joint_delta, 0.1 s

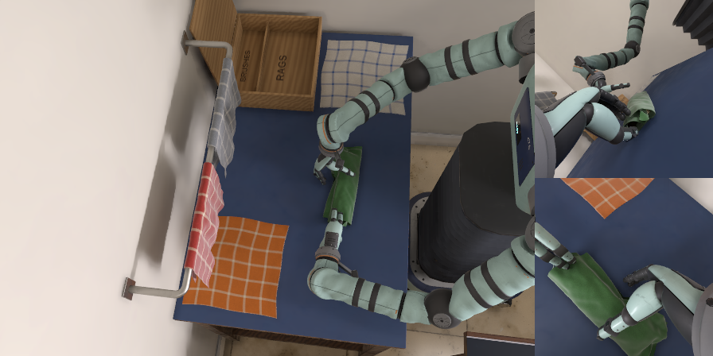R joints 60 13 -39 70 85 -111 89, 506 14 46, -57 21 -79, 82 5 -58, 81, tips 13 -10 103, 18 86 105, 4 89 105. L joints 38 32 -23 61 147 -93 -68, 498 136 26, -3 -65 -76, 3 76 -65, 22, tips 13 -22 104, 18 -56 105, 4 -57 105. Torso joints 237. Base. Camera 519 560 1364, 13 -37 -92, -99 -12 -9

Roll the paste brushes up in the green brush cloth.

Rt500500500i500501499m500500500 L500496498507491510502501t500501500m500500500 B500500500
